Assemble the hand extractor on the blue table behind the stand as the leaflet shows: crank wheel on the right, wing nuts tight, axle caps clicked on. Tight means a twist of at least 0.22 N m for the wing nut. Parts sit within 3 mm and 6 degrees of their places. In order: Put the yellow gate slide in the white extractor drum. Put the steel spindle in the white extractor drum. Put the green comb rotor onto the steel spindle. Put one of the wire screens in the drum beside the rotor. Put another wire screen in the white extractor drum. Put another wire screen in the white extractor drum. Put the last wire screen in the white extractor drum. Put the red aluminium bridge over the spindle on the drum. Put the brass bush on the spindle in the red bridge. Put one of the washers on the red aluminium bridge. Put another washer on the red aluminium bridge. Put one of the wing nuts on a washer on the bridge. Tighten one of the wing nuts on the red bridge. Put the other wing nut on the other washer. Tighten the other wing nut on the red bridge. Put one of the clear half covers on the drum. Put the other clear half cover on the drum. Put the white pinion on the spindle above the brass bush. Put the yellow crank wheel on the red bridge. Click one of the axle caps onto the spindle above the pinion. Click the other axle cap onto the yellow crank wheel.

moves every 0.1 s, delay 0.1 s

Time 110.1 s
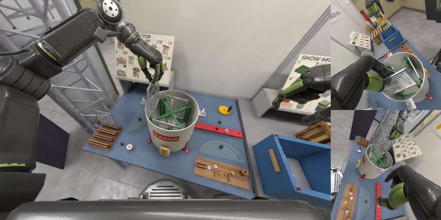C550 R575552291500600500423500564030t515516624i515578625m506544574r490540566l479539559e633549232 L488565343505600494402506521000t513461624i523447625m505447625r490457556l478458551e410541306

L499499499
hold
L499500500500501500500
L500500500500503500500
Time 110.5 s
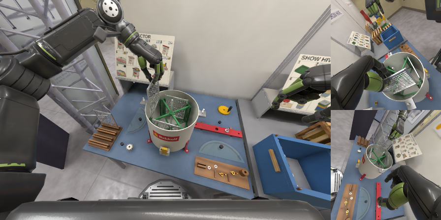C550 R575552291500600500423500564030t515516624i515578625m506544574r490540566l479539559e633549232 L488565343505600495402506521000t513461624i523447625m505447625r490457556l478458551e410541306

L500500500500503500500
L500500500500503500500
L500500501499503500500
hold
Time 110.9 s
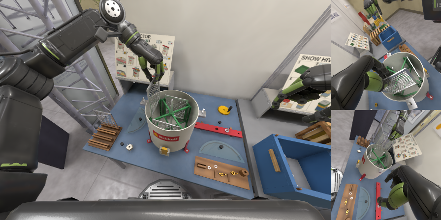C550 R575552291500600500423500564030t515516624i515578625m506544574r490540566l479539559e633549232 L488566343505600494403506525000t513461624i523447625m505447625r490457556l478458551e411541307

L499500500500502500500
L499500500
L500499499500501500500t502480492
L499500499
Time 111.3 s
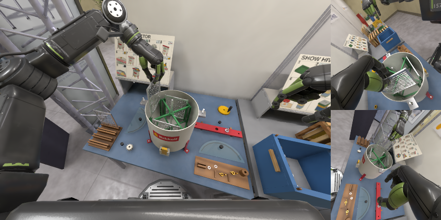C550 R575552291500600500423500564030t515516624i515578625m506544574r490540566l479539559e633549232 L489566344504600493404506528000t513461624i523447625m505447625r490457556l478458551e413542308

L499501499
L498502499
L498503499
L499503499
